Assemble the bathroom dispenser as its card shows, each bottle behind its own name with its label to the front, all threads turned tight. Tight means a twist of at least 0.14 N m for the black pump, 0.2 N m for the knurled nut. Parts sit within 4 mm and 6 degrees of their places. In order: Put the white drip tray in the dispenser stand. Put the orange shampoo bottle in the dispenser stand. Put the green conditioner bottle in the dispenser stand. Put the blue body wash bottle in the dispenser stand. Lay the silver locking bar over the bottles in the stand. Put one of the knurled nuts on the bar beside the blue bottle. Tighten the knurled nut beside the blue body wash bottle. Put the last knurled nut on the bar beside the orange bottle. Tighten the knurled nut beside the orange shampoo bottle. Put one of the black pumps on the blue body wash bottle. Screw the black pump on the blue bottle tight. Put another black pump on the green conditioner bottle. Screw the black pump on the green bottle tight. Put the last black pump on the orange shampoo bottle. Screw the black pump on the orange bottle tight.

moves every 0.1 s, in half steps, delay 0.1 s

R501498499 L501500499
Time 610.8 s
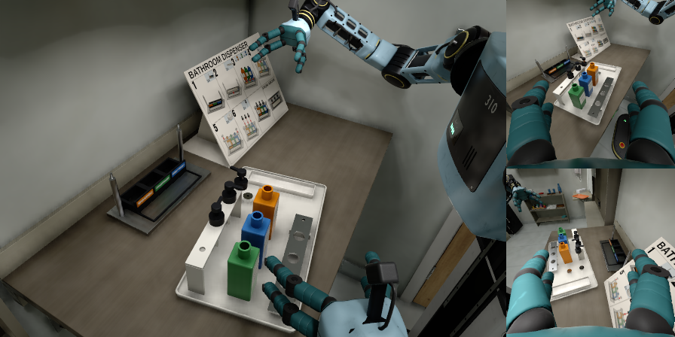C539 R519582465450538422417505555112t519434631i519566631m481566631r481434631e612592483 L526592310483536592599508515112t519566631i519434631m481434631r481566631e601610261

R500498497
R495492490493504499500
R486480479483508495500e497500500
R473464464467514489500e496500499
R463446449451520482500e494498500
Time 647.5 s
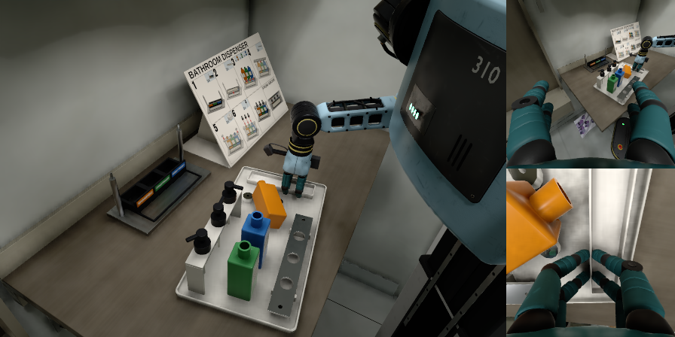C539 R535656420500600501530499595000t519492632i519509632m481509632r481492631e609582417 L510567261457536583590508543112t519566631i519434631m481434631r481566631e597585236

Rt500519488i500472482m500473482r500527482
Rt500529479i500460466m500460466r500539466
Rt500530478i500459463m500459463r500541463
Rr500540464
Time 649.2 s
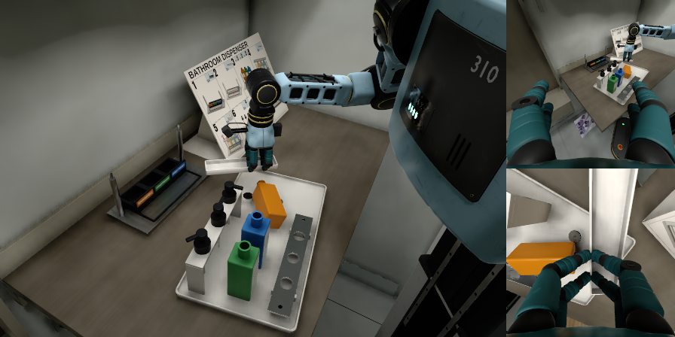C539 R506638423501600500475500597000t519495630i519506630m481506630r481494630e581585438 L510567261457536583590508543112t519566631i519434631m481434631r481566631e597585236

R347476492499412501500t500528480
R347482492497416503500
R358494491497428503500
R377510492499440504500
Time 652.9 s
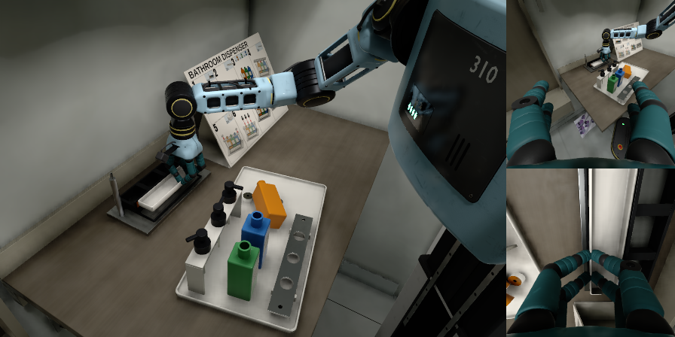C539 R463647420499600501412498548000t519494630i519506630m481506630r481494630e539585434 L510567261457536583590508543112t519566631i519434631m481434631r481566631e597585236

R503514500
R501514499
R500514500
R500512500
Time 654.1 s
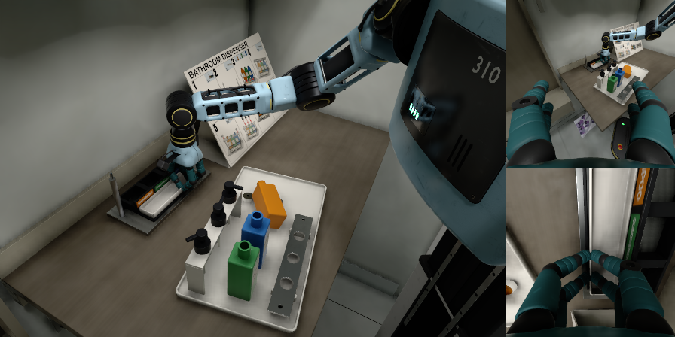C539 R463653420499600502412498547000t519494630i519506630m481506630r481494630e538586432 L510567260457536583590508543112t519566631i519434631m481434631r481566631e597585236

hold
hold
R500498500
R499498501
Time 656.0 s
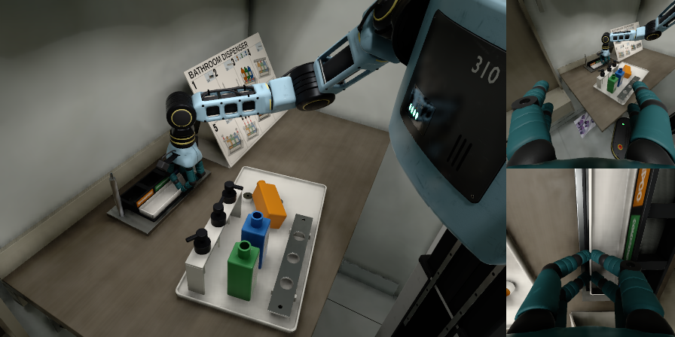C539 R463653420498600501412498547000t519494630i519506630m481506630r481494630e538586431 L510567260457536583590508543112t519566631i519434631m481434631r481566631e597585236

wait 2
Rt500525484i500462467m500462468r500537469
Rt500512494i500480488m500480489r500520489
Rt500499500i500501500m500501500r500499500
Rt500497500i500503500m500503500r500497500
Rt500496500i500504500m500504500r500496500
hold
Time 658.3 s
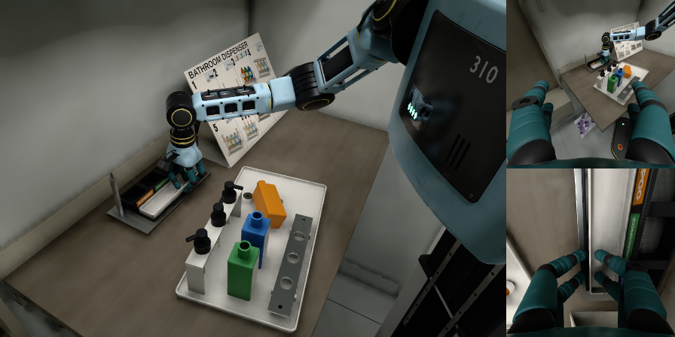C539 R463653420498600501412498547010t519487631i519513631m481513631r481486631e538586432 L510567261457536583590508543112t519566631i519434631m481434631r481566631e597585236

R501486501
R501470501500500503500t500494500i500506501m500506501r500495500
R503448500500498511500t500482500i500518501m500518501r500483500
R507436501504496525500t500472500i500528500m500528500r500473500
R521434503510492548500r500477500
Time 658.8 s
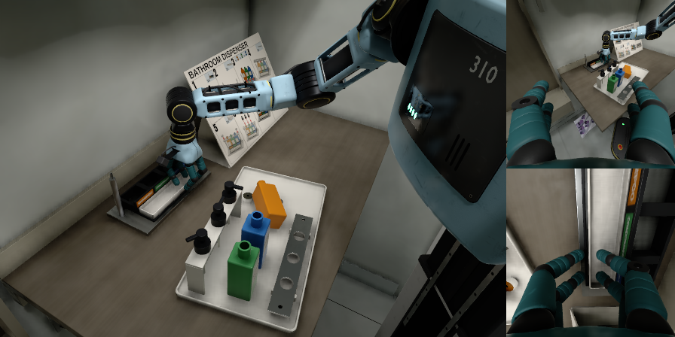C539 R463649420496600501412496547022t519480632i519518631m481518631r481481631e540585433 L510567261457536583590508543112t519566631i519434631m481434631r481566631e597585236

R540438507514488567500
R565450506523484578500
R588462505530482582500e679456551
R609472503543480578500e687462516
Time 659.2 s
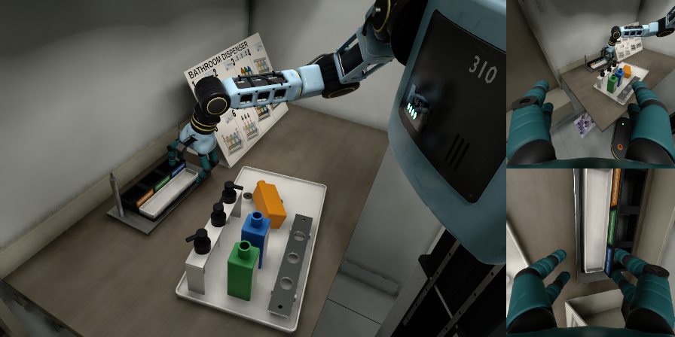C539 R467640422465593508416465541066t519458631i519541631m481541631r481459631e558582444 L510567261457536583590508543112t519566631i519434631m481434631r481566631e597585236

R628476504552480565500e686466484
R646478507551476536500e662442487
R652484513543474504500e622412510
R635492510519466479500e575386534
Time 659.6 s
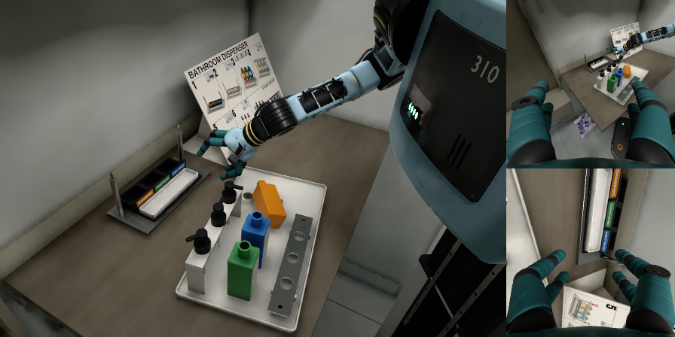C539 R486635424433571523432429519068t519458631i519542631m481542631r481458631e587575445 L510567261457536583590508543112t519566631i519434631m481434631r481566631e597585236

R611502504499462463500e579418500
R589508501478458456500e598468447
R578508496464454456500e597502421
R568508489450448459500e560506444
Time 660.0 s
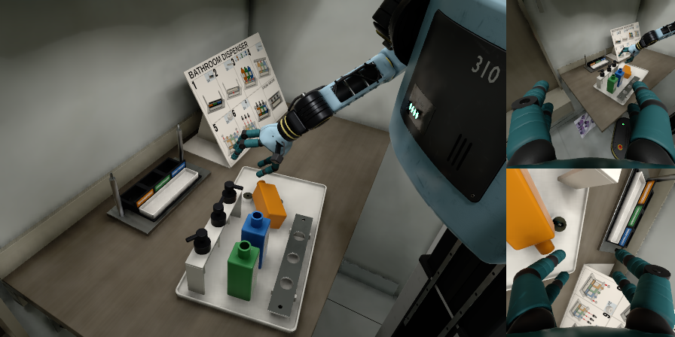C539 R506636425441580513419441501068t519458631i519542631m481542631r481458631e602561446 L510567261457536583590508543112t519566631i519434631m481434631r481566631e597585236

R555510482441446464500e512506484
R537516480435448467500e478522507
R520518481441454473500e459544509
R505520483447462478500e450562500
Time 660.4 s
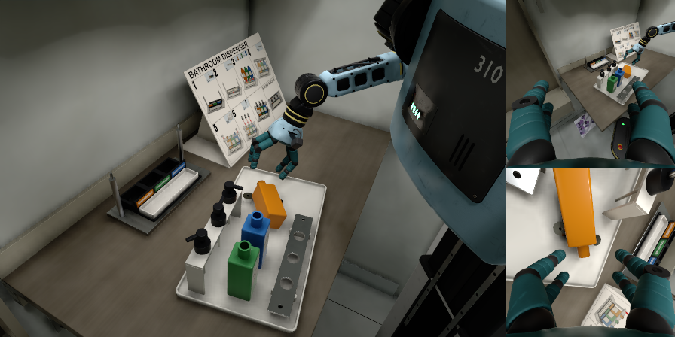C539 R517638422463589475409460490068t519458631i519542631m481542631r481458631e608563440 L511567260457536583590508543112t519566631i519434631m481434631r481566631e597584236

R499518483457470482500e448562498
R497516486467476486500e451546503
hold
R498504496490492496500
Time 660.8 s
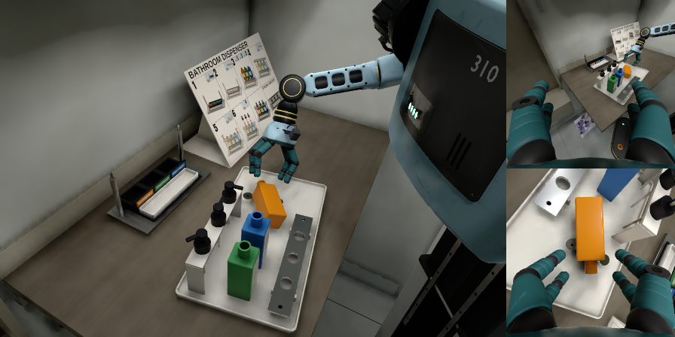C539 R518641418480582447407467482068t519458631i519542631m481542631r481458631e600572440 L510567261457536583590508543112t519566631i519434631m481434631r481566631e597585236

hold
hold
hold
hold
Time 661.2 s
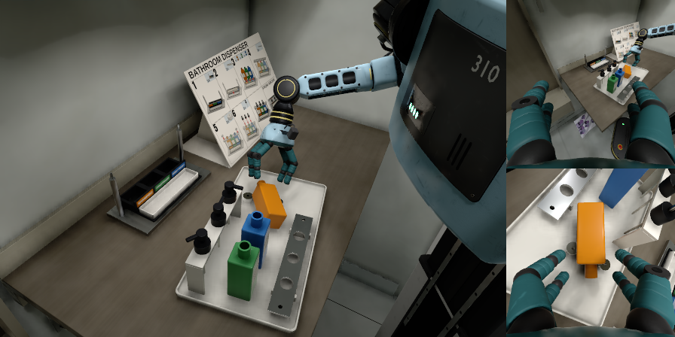C539 R517642418484580442407467481068t519458631i519542631m481542631r481458631e598573440 L510567261457536583590508543112t519566631i519434631m481434631r481566631e597585236

hold
hold
R500500500
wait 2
R497508494
R497514489
R494524480
R493532475
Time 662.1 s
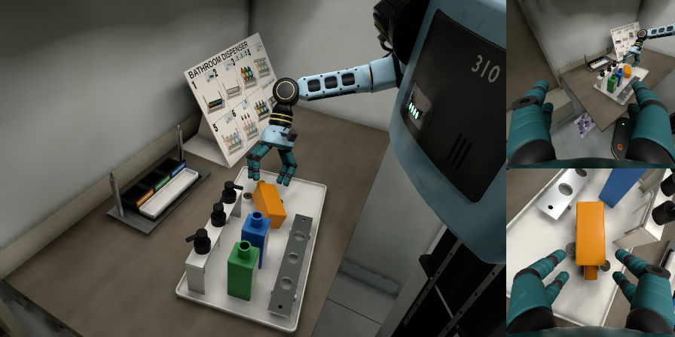C539 R517643417484580442407467481068t519458631i519542631m481542631r481458631e598574440 L510567261457536583590508543112t519566631i519434631m481434631r481566631e597585236

R493536472501500499500
R493536472
R495532476
R496526480
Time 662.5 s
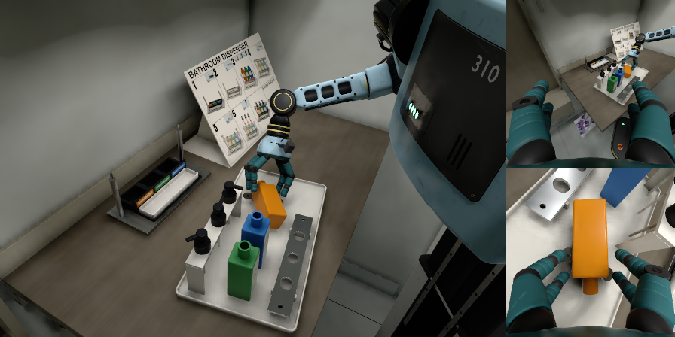C539 R516649412484580443407468480068t519458631i519542631m481542631r481458631e595577439 L510567261457536583590508543112t519566631i519434631m481434631r481566631e597585236

R498518487500502500500
hold
Rt500505500i500494500m500494500r500506500
Rt500511499i500487500m500487500r500512500
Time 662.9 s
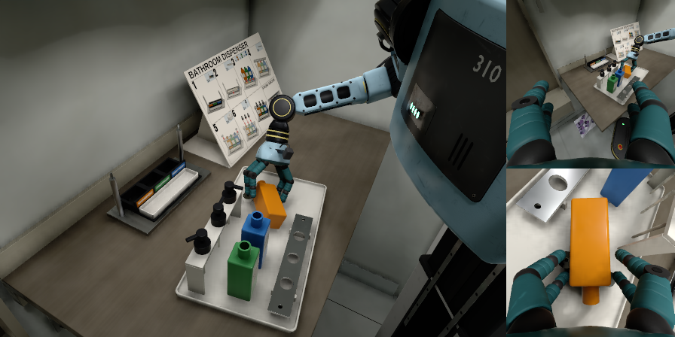C539 R515651411484581443407469481068t519458631i519542631m481542631r481460631e594578439 L510567261457536583590508543112t519566631i519434631m481434631r481566631e597585236

Rt500512499r500512500
Rt500511500i500489500m500489500r500511500
Rt500504499i500494499m500494499
Rt500508498i500485497m500485497r500515497
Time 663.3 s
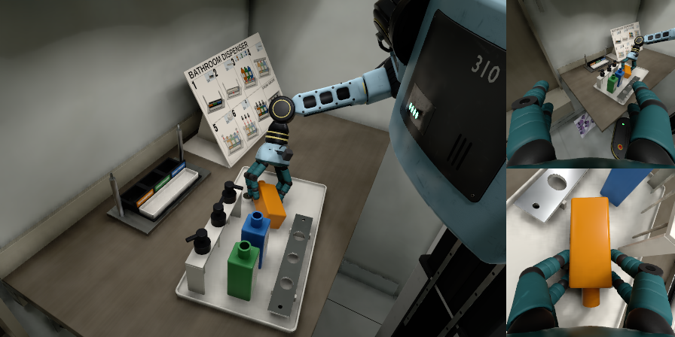C539 R515652410484581443407468481046t519469631i519531631m481532631r481469631e594578438 L510567261457536583590508543112t519566631i519434631m481434631r481566631e597585236

Rt500514496i500476493m500475493r500524493
Rt500515497i500475493m500475493r500525493
Ri500476493r500524493
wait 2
R500486500
R500472503503500500500
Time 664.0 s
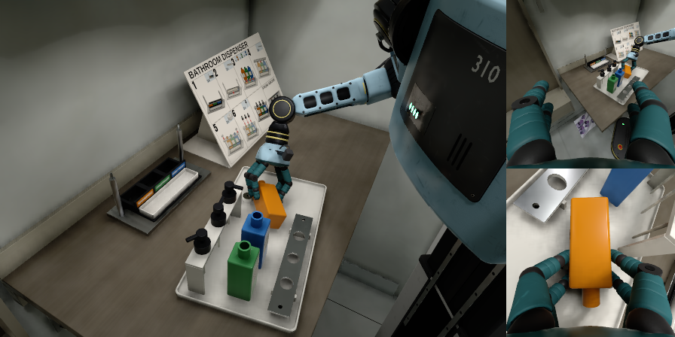C539 R515652410484580443407468481044t519470630i519530631m481530631r481470631e594579438 L510567261457536583590508543112t519566631i519434631m481434631r481566631e597585236

R496454510516500504500
R492444520533500509500
R487440532552498515500
R482442540564498519500
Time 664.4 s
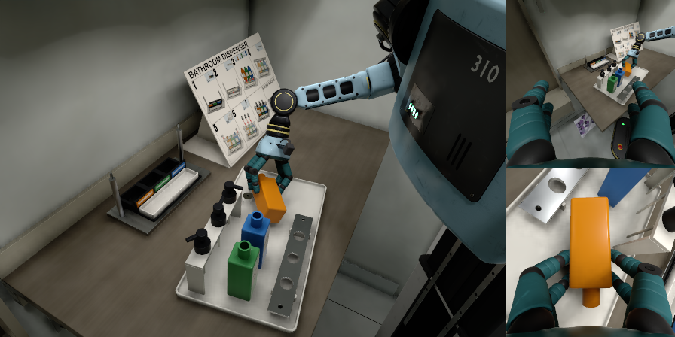C539 R515646412483584449408468479044t519470630i519530631m481530631r481470631e597575440 L510567261457536583590508543112t519566631i519434631m481434631r481566631e597585236

R475446545573498521500
R473452546580498522500
R469458548583496522500
R468464547584496524500
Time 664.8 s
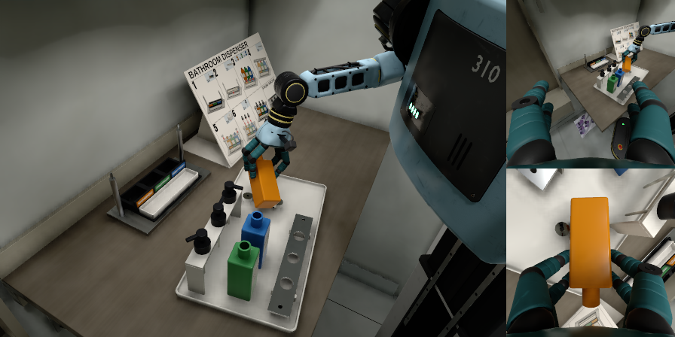C539 R511638419474595484411470465044t519470630i519530631m481530631r481470631e599570442 L510567261457536583590508543112t519566631i519434631m481434631r481566631e597585236

R466470548584496524500
R469476545584496524500
R494486527583496522500
R521498503581496521500
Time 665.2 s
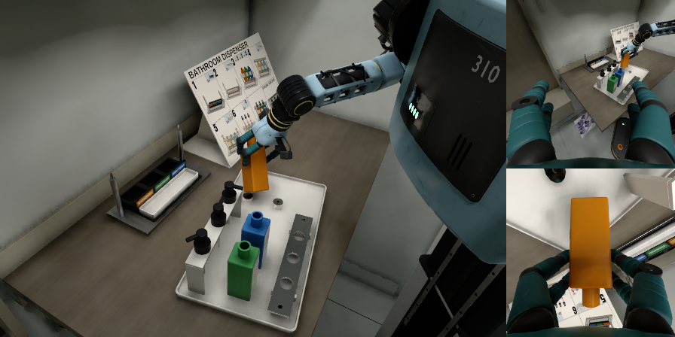C539 R506633428462588527416479450044t519470630i519530631m481530631r481470631e596572443 L510567261457536583590508543112t519566631i519434631m481434631r481566631e597585236

R545504484573496518500
R556504472564496516500
R551504471549496512500
R543504474536496509500
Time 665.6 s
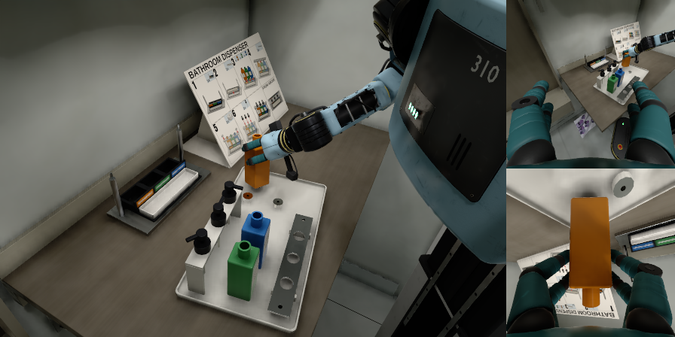C539 R510632429453565559418493443044t519470630i519530631m481530631r481470631e597577438 L510567261457536583590508543112t519566631i519434631m481434631r481566631e597585236

R528504485
hold
R504500498503500500500
hold
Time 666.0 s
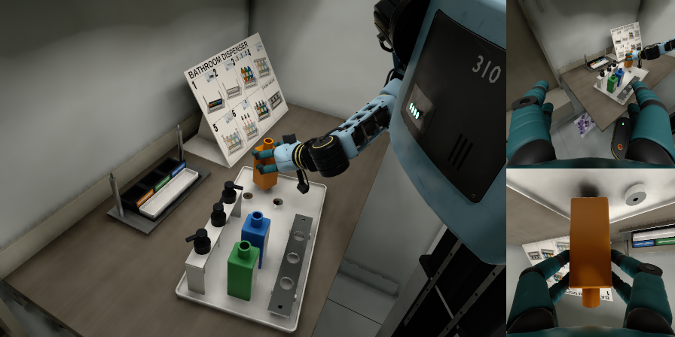C539 R516633426449553568420499441044t519470630i519530631m481530631r481470631e599578435 L510567260457536583590508543112t519566631i519434631m481434631r481566631e597585236

R500500500
hold
R501502501
R501506501
R501510501500502500500
R500512500
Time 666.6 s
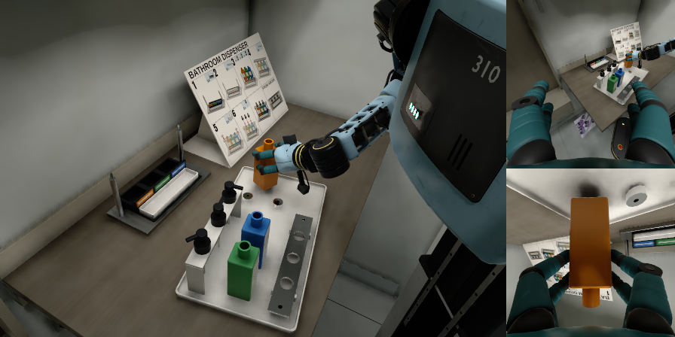C539 R516633426450553568420500441044t519470630i519530631m481530631r481470631e599579435 L510567261457536583590508543112t519566631i519434631m481434631r481566631e597585236

R500512500
R500512500
R501512501
R501512501
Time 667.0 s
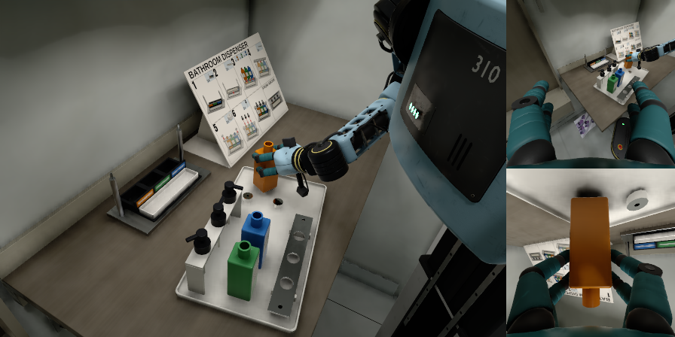C539 R516635425450553569419500441044t519470630i519530631m481530631r481470631e598580434 L510567261457536583590508543112t519566631i519434631m481434631r481566631e597585236

R501512501
R500512500
R500510500
hold
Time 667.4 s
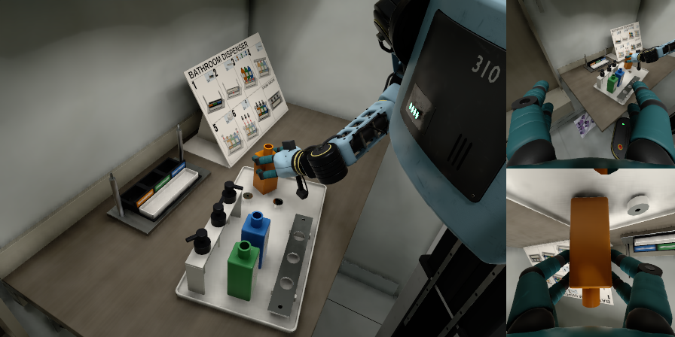C539 R516637426450553569419500441044t519470630i519530631m481530631r481470631e598580434 L510567261457536583590508543112t519566631i519434631m481434631r481566631e597585236

R500500500
hold
hold
R500500503
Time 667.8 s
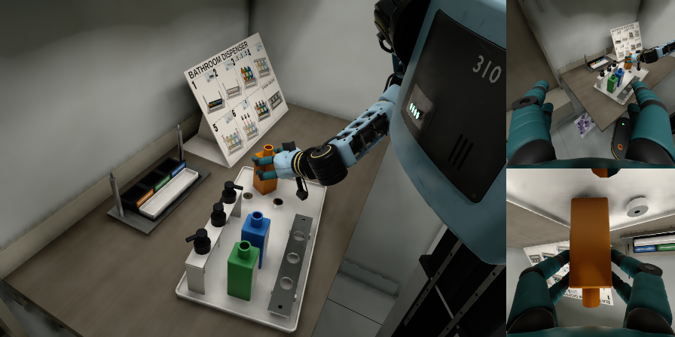C539 R516637425450553569419500441044t519470630i519530631m481530631r481470631e598581433 L510567260457536583590508543112t519566631i519434631m481434631r481566631e597585236

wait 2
Rt500513497i500477493m500477493r500523493
Rt500506499i500489498m500489498r500511498
Rt500499500i500501500m500501500r500499500
Rt500498500i500502500m500502500r500498500
Rt500496500i500504500m500504500r500496500
Rt500495500i500505500m500505500r500495500
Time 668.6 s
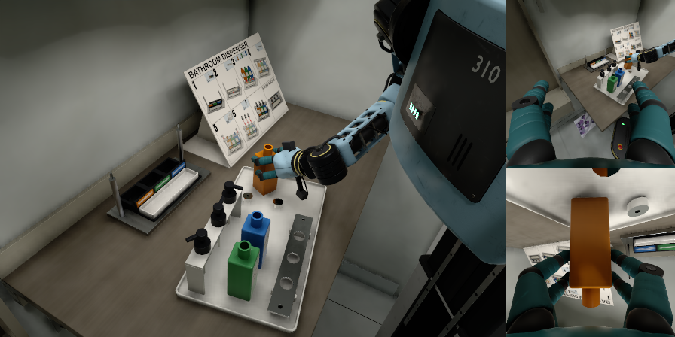C539 R516637426450553569419500441049t519467630i519532631m481533631r481468631e598580433 L510567260457536583590508543112t519566631i519434631m481434631r481566631e597585236

Ri500505500m500505500r500495500
Rm500503500
Rt500499501
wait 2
Rt500499500i500501500m500501500r500499500
Rt500494500i500506500m500506500r500494500
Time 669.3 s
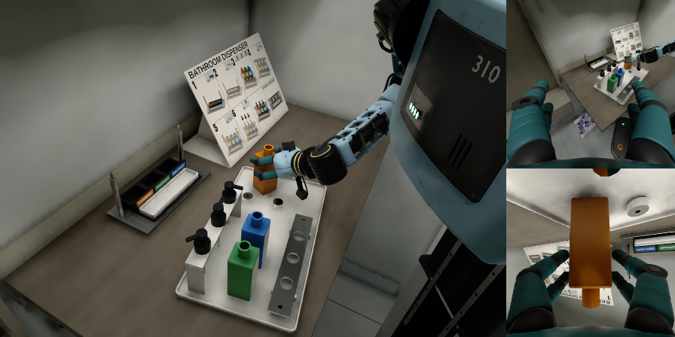C539 R516637426450553569419500441058t519463631i519537631m481537631r481463631e598580433 L510567261457536583590508543112t519566631i519434631m481434631r481566631e597585236

hold
hold
hold
R501500501491500495500
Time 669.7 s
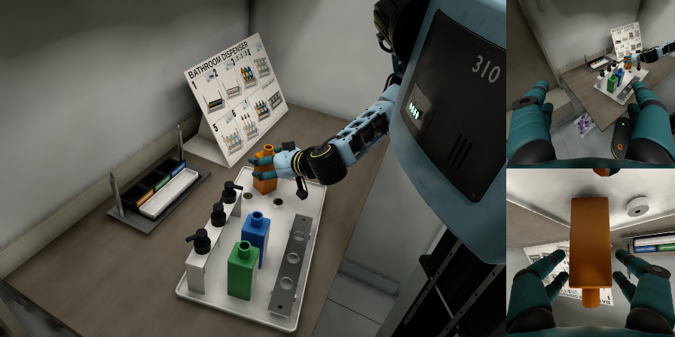C539 R516637426450553569419500441069t519457631i519542631m481542631r481458631e598580433 L510567261457536583590508543112t519566631i519434631m481434631r481566631e597585236

R500498503481500485500
R499496504471500478500
R496496504465500476500
R496496504462500473500
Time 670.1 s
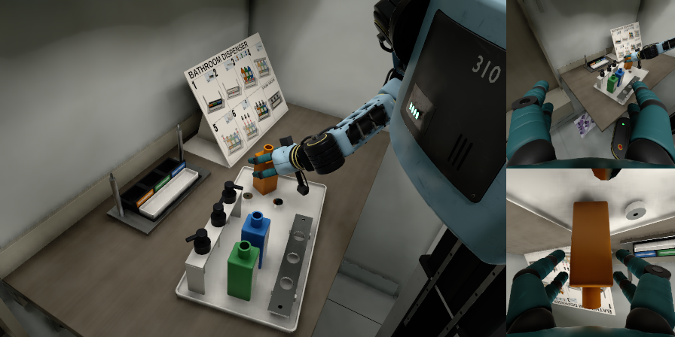C539 R516637426455564562419500441070t519457631i519543631m481543631r481457631e598579435 L510567260457536583590508543112t519566631i519434631m481434631r481566631e597585236

R497496503462498473500
R497494503462498473500
R497494503462498473500
R497494503462500470500
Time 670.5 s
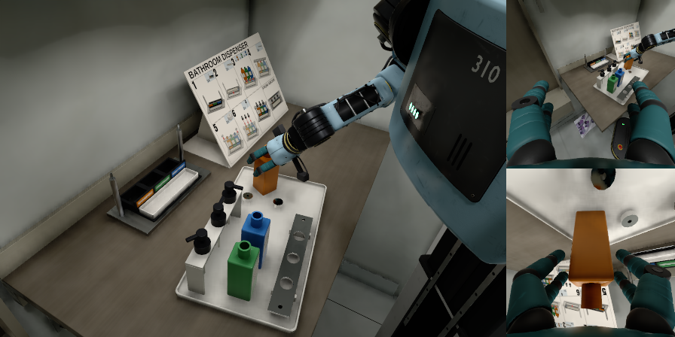C539 R516637426466582546419500441070t519457631i519543631m481543631r481457631e598575440 L510567261457536583590508543112t519566631i519434631m481434631r481566631e597585236

R497496503462500470500
R496496504461500472500
R496496504461500472500
R496496504461500472500
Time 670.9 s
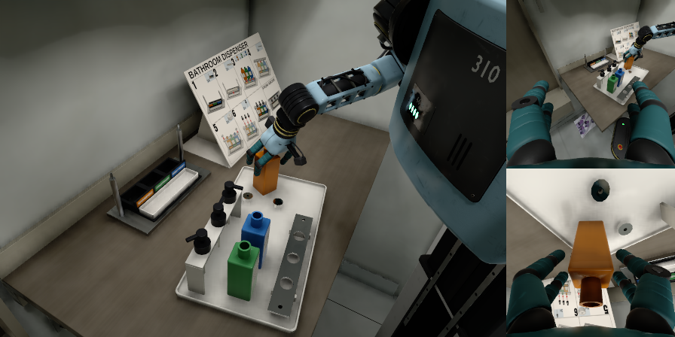C539 R516637426480594528419500441070t519457631i519543631m481543631r481457631e595573443 L510567261457536583590508543112t519566631i519434631m481434631r481566631e597585236

R499498504462500473500
R499498504462500473500
R497498503462500473500
R496496504461500472500
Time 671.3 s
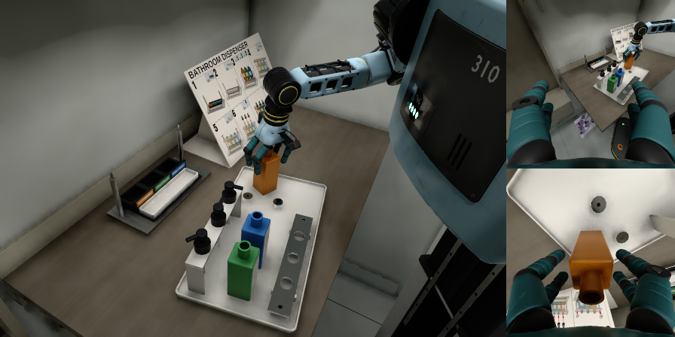C539 R516637426495600507419500441070t519457631i519543631m481543631r481457631e591573445 L510567261457536583590508543112t519566631i519434631m481434631r481566631e597585236

R496498504461500472500
R496498504461500472500
R497498503461500472500
R499498504462500473500
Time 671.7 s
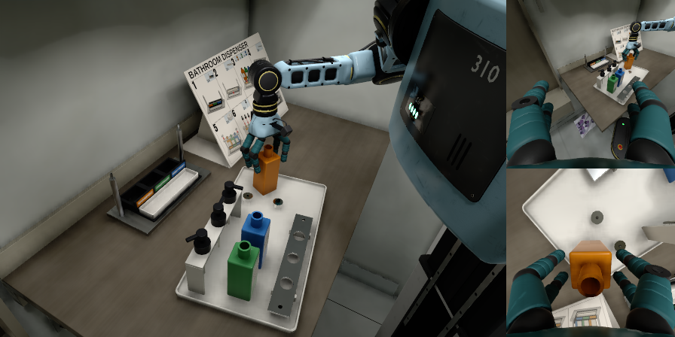C539 R515636427511598485419500441070t519457631i519543631m481543631r481457631e585575447 L510567261457536583590508543112t519566631i519434631m481434631r481566631e597585236

R499498504462500473500
R499500504462498473500e448498515
R497500503464498472500e443488521
R497498506471500478500
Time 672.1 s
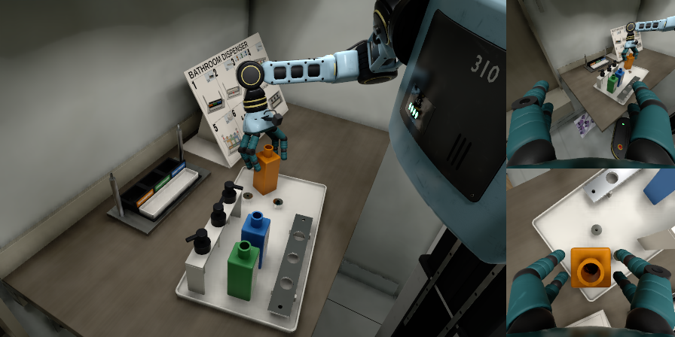C539 R515636427526590464420500440070t519457631i519543631m481543631r481457631e577576448 L510567261457536583590508543112t519566631i519434631m481434631r481566631e597585236

R499498504483500487500
Re486492506
hold
hold
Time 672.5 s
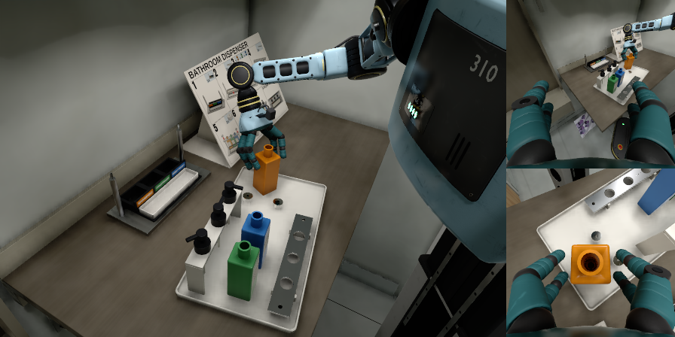C539 R515636427533583455420500440070t519457631i519543631m481543631r481457631e571574450 L510567261457536583590508543112t519566631i519434631m481434631r481566631e597585236

hold
Rt500507500i500492500m500493500r500508500
Rt500512500i500487500m500488500r500513500
Rt500512500m500488500
